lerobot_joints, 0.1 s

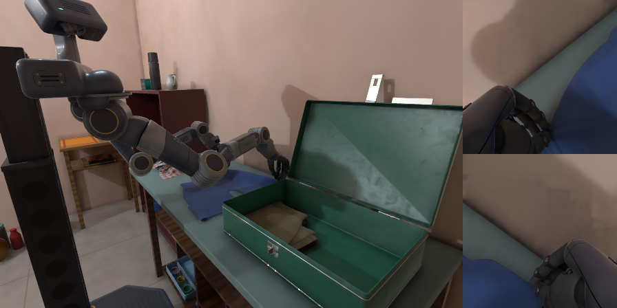R joints 23 59 -51 52 31 -60 18, 705 -215 45, 0 0 -100, 100 -1 0, 0, tips 15 51 120, 22 55 125, 5 56 124, -13 51 122, -28 54 109. L joints -42 43 39 75 -28 -72 2, 610 53 46, 0 0 -100, -100 0 0, 0, tips 17 -44 122, 22 -59 125, 4 -58 125, -12 -53 122, -28 -55 109. Torso joints 532. Base. Camera -28 -923 450, 55 79 -28, 81 -58 -3
{"right_j1.pos": 22.6, "right_j2.pos": 58.9, "right_j3.pos": -50.8, "right_j4.pos": 52.1, "right_j5.pos": 31.0, "right_j6.pos": -60.5, "right_j7.pos": 18.2, "right_grip.pos": 0, "right_thumb_x.pos": 14.5, "right_thumb_y.pos": 50.9, "right_thumb_z.pos": 120.1, "right_index_x.pos": 21.5, "right_index_y.pos": 55.3, "right_index_z.pos": 125.1, "right_middle_x.pos": 4.7, "right_middle_y.pos": 56.1, "right_middle_z.pos": 124.3, "right_ring_x.pos": -12.6, "right_ring_y.pos": 51.2, "right_ring_z.pos": 121.9, "right_little_x.pos": -27.5, "right_little_y.pos": 53.6, "right_little_z.pos": 109.5, "left_j1.pos": -42.0, "left_j2.pos": 42.6, "left_j3.pos": 38.5, "left_j4.pos": 75.1, "left_j5.pos": -28.0, "left_j6.pos": -71.6, "left_j7.pos": 2.5, "left_grip.pos": 0, "left_thumb_x.pos": 16.8, "left_thumb_y.pos": -43.9, "left_thumb_z.pos": 121.8, "left_index_x.pos": 21.9, "left_index_y.pos": -58.5, "left_index_z.pos": 124.8, "left_middle_x.pos": 3.8, "left_middle_y.pos": -58.4, "left_middle_z.pos": 125.2, "left_ring_x.pos": -12.1, "left_ring_y.pos": -53.2, "left_ring_z.pos": 121.8, "left_little_x.pos": -28.0, "left_little_y.pos": -55.1, "left_little_z.pos": 109.0, "t1.pos": 531.8, "forward.pos": 0.0, "left.pos": 0.0, "turn_left.pos": 0.0}

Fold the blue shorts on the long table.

{"right_j1.pos": 21.7, "right_j2.pos": 57.0, "right_j3.pos": -44.7, "right_j4.pos": 55.0, "right_j5.pos": 27.2, "right_j6.pos": -63.4, "right_j7.pos": 15.6, "right_grip.pos": 0, "right_thumb_x.pos": 18.2, "right_thumb_y.pos": 67.2, "right_thumb_z.pos": 111.2, "right_index_x.pos": 19.7, "right_index_y.pos": 41.6, "right_index_z.pos": 119.2, "right_middle_x.pos": 4.3, "right_middle_y.pos": 50.6, "right_middle_z.pos": 122.1, "right_ring_x.pos": -12.6, "right_ring_y.pos": 51.2, "right_ring_z.pos": 121.9, "right_little_x.pos": -27.4, "right_little_y.pos": 53.6, "right_little_z.pos": 109.5, "left_j1.pos": -42.3, "left_j2.pos": 42.5, "left_j3.pos": 38.5, "left_j4.pos": 76.1, "left_j5.pos": -27.9, "left_j6.pos": -71.7, "left_j7.pos": 2.4, "left_grip.pos": 0, "left_thumb_x.pos": 18.3, "left_thumb_y.pos": -63.8, "left_thumb_z.pos": 111.5, "left_index_x.pos": 20.4, "left_index_y.pos": -43.7, "left_index_z.pos": 118.7, "left_middle_x.pos": 4.0, "left_middle_y.pos": -51.2, "left_middle_z.pos": 121.6, "left_ring_x.pos": -12.1, "left_ring_y.pos": -54.0, "left_ring_z.pos": 121.8, "left_little_x.pos": -27.9, "left_little_y.pos": -55.6, "left_little_z.pos": 109.0, "t1.pos": 531.5, "forward.pos": 0.0, "left.pos": -0.2, "turn_left.pos": 0.0}
